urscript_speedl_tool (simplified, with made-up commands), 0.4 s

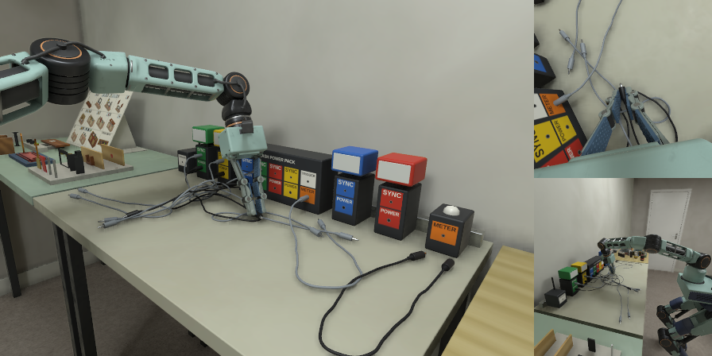R -22 280 751, 22 91 -36, -86 0 -52, 13. Base. Camera 312, 0 27 96, 100 -2 0

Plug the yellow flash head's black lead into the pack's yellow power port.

speedl(in_tool([0.030, -0.011, -0.069, 0.23, 0.02, -0.50]), a=5)
rq_move(255)
set_base([0.000, 0.000, 0.000])
